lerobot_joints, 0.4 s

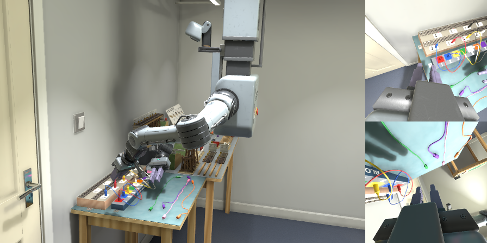R joints 39 29 -71 102 -41 -7 -124, 368 105 112, -2 83 -55, -97 13 23, 22. L joints 13 85 -32 124 -35 -15 84, 467 334 197, 57 -31 -76, -48 -88 0, 22. Torso joints 640. Base. Camera -160 1652 735, 24 -95 -20, -97 -25 3
{"right_j1.pos": 38.9, "right_j2.pos": 29.1, "right_j3.pos": -71.0, "right_j4.pos": 102.3, "right_j5.pos": -40.8, "right_j6.pos": -7.1, "right_j7.pos": -123.7, "right_grip.pos": 24, "left_j1.pos": 13.3, "left_j2.pos": 84.8, "left_j3.pos": -32.5, "left_j4.pos": 123.7, "left_j5.pos": -34.6, "left_j6.pos": -14.9, "left_j7.pos": 84.3, "left_grip.pos": 24, "t1.pos": 640.1, "forward.pos": 0.0, "left.pos": 0.0, "turn_left.pos": 0.0}

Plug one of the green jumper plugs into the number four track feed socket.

{"right_j1.pos": 41.0, "right_j2.pos": 21.6, "right_j3.pos": -78.2, "right_j4.pos": 89.8, "right_j5.pos": -37.4, "right_j6.pos": 0.1, "right_j7.pos": -145.6, "right_grip.pos": 24, "left_j1.pos": 13.2, "left_j2.pos": 85.5, "left_j3.pos": -32.5, "left_j4.pos": 122.8, "left_j5.pos": -34.7, "left_j6.pos": -12.9, "left_j7.pos": 83.4, "left_grip.pos": 24, "t1.pos": 640.2, "forward.pos": -0.1, "left.pos": 0.2, "turn_left.pos": 0.0}
